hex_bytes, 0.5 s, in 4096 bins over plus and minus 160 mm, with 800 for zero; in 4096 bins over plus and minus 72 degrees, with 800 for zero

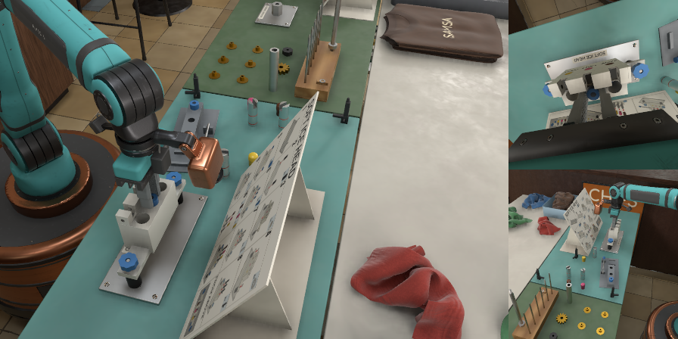R -186 638 577, 0 100 -2, 26 2 96, 22. Camera 1572, 0 70 71, 100 0 0

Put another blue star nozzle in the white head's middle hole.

802807815800800800FEC
